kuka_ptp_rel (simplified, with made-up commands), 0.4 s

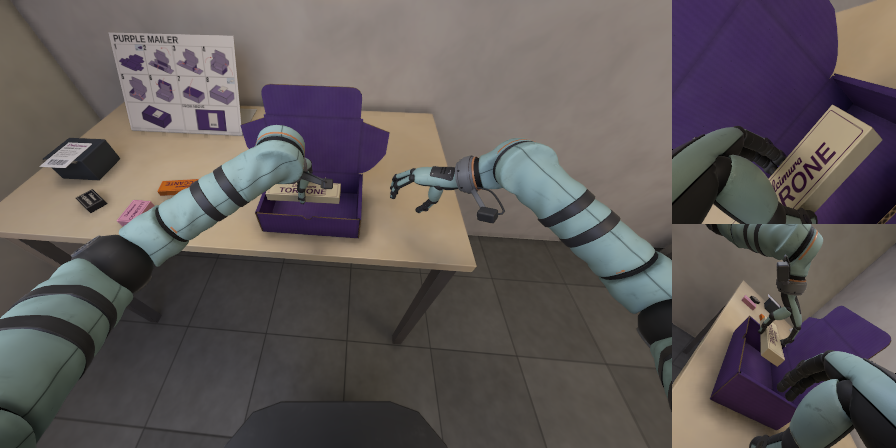R joints 45 54 -25 103 106 -67 -8, 538 -153 936, 14 28 -95, 44 84 31, 48, tips 13 9 104, 18 70 105, 4 70 105. L joints 65 31 -44 93 63 -104 84, 600 72 907, 3 4 -100, -100 9 -3, 40, tips 13 -11 105, 18 -64 105, 3 -64 105. Torso joints 214. Base. Head 0 42. Camera 160 -2 1330, 62 0 -78, 0 -100 0

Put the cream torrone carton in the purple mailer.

R: PTP_REL {A1 -0.05, A2 0.03, A3 0.05, A4 0.00, A5 0.06, A6 0.01, A7 -0.07}
L: PTP_REL {A1 -2.91, A2 -4.00, A3 -4.18, A4 -6.00, A5 -7.67, A6 7.13, A7 -1.76}
L: GRIP(25.5)
